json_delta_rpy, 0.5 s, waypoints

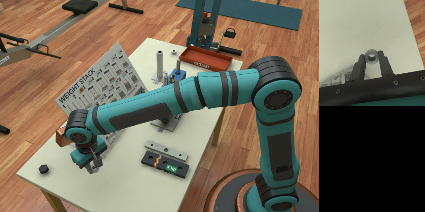R 298 670 75, 0 0 -100, -45 89 0, 28. Base. Camera -282 629 914, 67 -24 -71, -34 -94 0

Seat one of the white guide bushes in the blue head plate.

{"arm": {"position": {"x": 56.1, "y": -135.9, "z": 152.9}, "rotation": {"roll": -0.2, "pitch": -0.4, "yaw": 8.1}, "grip": 0.00}, "base": {"forward": -0.2, "left": 0.1, "turn_left": 0.0}}
